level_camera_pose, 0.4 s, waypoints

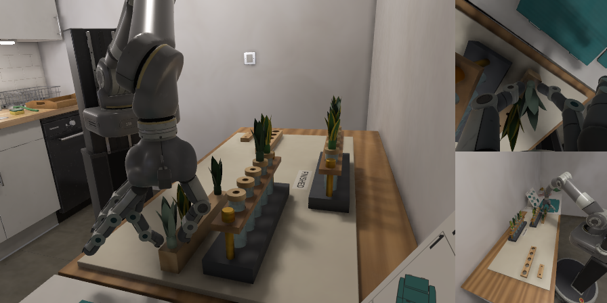R -117 299 488, -1 100 0, -98 -1 -19, 23, tips 0 -24 176, 30 125 157, 0 22 178, -30 124 157. Camera 380, -2 30 95, 100 5 0
R471575372499600500402499481023t500500500i500500500m500500500r500500500

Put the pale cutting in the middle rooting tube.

R471575372499600500402499481012t500506500m500494500
